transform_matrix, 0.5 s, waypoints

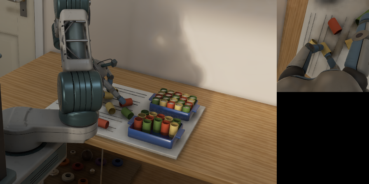R 568 -35 55, 49 -30 -82, -70 43 -58, 4, tips 0 -10 159, 124 0 138, 0 13 158, -124 0 138. Base. Camera -736 -620 764, 85 29 -44, 37 -93 9
matrix: -0.521 -0.698 0.491 0.568 -0.854 0.426 -0.299 -0.035 -0.001 -0.575 -0.818 0.055; gripper: 0.004; thumb: 0.000 -0.010 0.159; index: 0.124 0.000 0.138; middle: 0.000 0.013 0.158; ring: -0.124 0.000 0.138
base: 0.000 0.000 0.000

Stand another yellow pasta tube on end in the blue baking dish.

matrix: -0.520 -0.699 0.491 0.567 -0.854 0.426 -0.299 -0.035 -0.001 -0.575 -0.818 0.071; gripper: 0.000; thumb: 0.000 -0.005 0.156; index: 0.120 0.000 0.142; middle: 0.000 0.008 0.156; ring: -0.120 0.000 0.142
